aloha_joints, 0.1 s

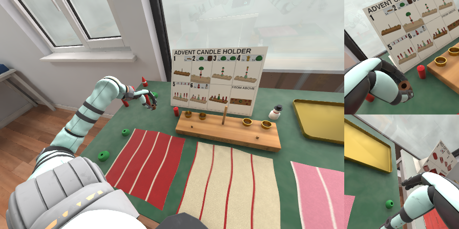R joints 53 36 16 95 66 -130 59, 610 -400 161, 0 0 -100, 97 -26 0, 81, tips 13 -10 103, 18 89 104, 3 90 105. L joints -11 60 41 116 103 -83 50, 414 468 120, 10 -40 -91, -97 -25 0, 17, tips 13 -24 104, 17 -53 105, 3 -54 105. Torso joints 157. Base. Head 42 36. Camera 183 59 510, 44 54 -72, 65 -74 -16
[-0.184, 1.044, 0.712, 2.024, 1.803, -1.454, 0.864, 0.21, 0.013, -0.024, 0.104, 0.017, -0.053, 0.105, 0.003, -0.054, 0.105, 0.916, 0.624, 0.285, 1.657, 1.157, -2.269, 1.022, 1.00, 0.013, -0.010, 0.103, 0.018, 0.089, 0.104, 0.003, 0.090, 0.105, 0.157, 0.000, 0.000, 0.000, 0.732, 0.630]

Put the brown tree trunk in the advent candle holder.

[-0.109, 1.106, 0.641, 2.068, 1.806, -1.453, 0.949, 0.03, 0.014, -0.037, 0.100, 0.017, -0.045, 0.102, 0.004, -0.050, 0.103, 0.915, 0.623, 0.285, 1.657, 1.156, -2.268, 1.021, 1.00, 0.013, -0.010, 0.103, 0.018, 0.089, 0.104, 0.003, 0.090, 0.105, 0.157, 0.000, 0.000, 0.000, 0.732, 0.630]
